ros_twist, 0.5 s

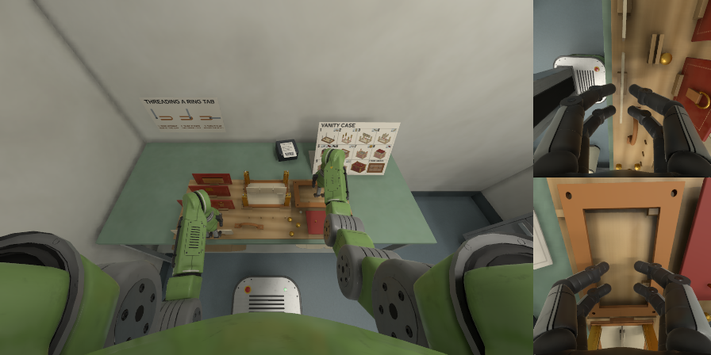R 566 -268 65, -1 0 -100, -100 0 1, 34, tips 18 -25 146, 18 25 147, -18 25 146, -18 -25 146. L 354 222 95, 0 -2 -100, 100 1 0, 18, tips 18 17 147, 18 -17 146, -18 -17 146, -18 17 147. Base. Head 0 56. Camera 104 0 870, 56 0 -83, 0 -100 0

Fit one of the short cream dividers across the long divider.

right_twist: {linear: {x: 0.000, y: 0.000, z: 0.000}, angular: {x: 0.00, y: 0.00, z: 0.00}}
right_gripper: {position: 0.034}
right_thumb: {thumb_x: 0.000, thumb_y: 0.000, thumb_z: 0.000}
right_index: {index_x: 0.000, index_y: 0.000, index_z: 0.000}
right_middle: {middle_x: 0.000, middle_y: 0.000, middle_z: 0.000}
right_ring: {ring_x: 0.000, ring_y: 0.000, ring_z: 0.000}
left_twist: {linear: {x: -0.001, y: -0.003, z: -0.046}, angular: {x: 0.00, y: 0.02, z: -0.02}}
left_gripper: {position: 0.018}
left_thumb: {thumb_x: 0.000, thumb_y: 0.000, thumb_z: 0.000}
left_index: {index_x: 0.000, index_y: 0.000, index_z: 0.000}
left_middle: {middle_x: 0.000, middle_y: 0.000, middle_z: 0.000}
left_ring: {ring_x: 0.000, ring_y: 0.000, ring_z: 0.000}
cmd_vel: {linear: {x: 0.000, y: 0.000}, angular: {z: 0.000}}
head: {pan: 0.00, tilt: 0.00}
